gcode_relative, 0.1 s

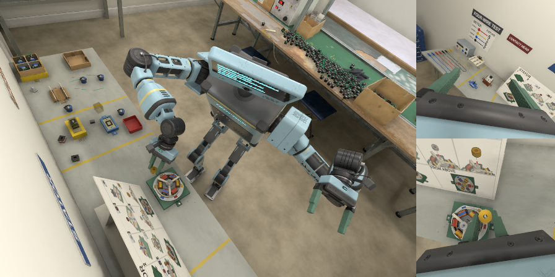R 557 -88 124, 45 6 -89, 14 -99 1, 28. L 426 478 388, 93 17 -32, 25 -94 22, 110. Base. Camera 878 191 968, -57 -20 -79, -59 77 23

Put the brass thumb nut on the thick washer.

T1 G91 G1 X-5.8 Y16.0 Z-3.6 A0.2 B0.1 C1.5 S0.0
